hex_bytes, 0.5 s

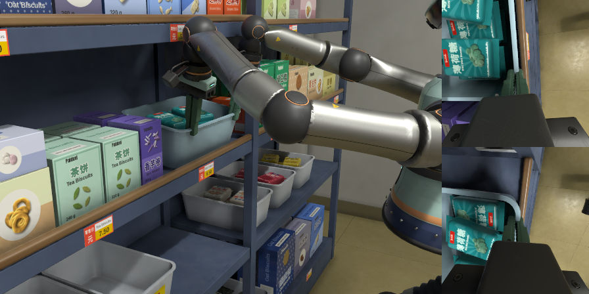R 33 252 1178, -22 97 13, 84 25 -49, 2. L -67 248 1007, -11 94 31, 84 26 -48, 2. Camera 698, 0 28 96, 100 0 0

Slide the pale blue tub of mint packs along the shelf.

7FD7FB7B27FD806807A4E8257E57E785B7EE808980
